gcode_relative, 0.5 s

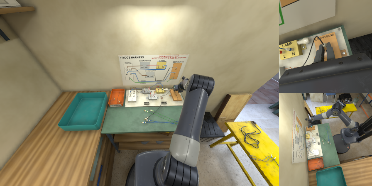R 727 -223 69, 57 1 -82, 3 -100 0, 10. Base. Head 0 45. Camera 23 153 728, 71 0 -71, 0 -100 0

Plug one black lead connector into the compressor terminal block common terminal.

G91 G1 X0.0 Y0.0 Z0.0 A0.0 B0.0 C0.0 S0.0
